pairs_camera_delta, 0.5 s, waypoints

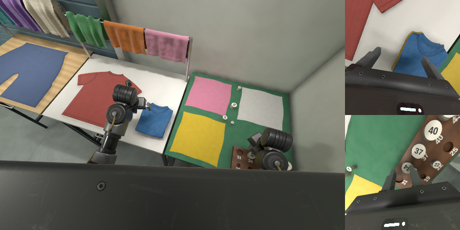R 387 171 698, 13 41 90, 46 78 -42, 36. L -179 -36 769, 1 20 98, 100 3 -2, 110. Base. Camera 1563, 0 -48 -88

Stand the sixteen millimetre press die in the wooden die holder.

R: position x=-29 y=-83 z=+47 rotation rx=-0.3 ry=-17.0 rz=-31.4 grip=-4 | L: position x=+0 y=+0 z=+0 | base forward=+0 left=+0 turn_left=+0.0
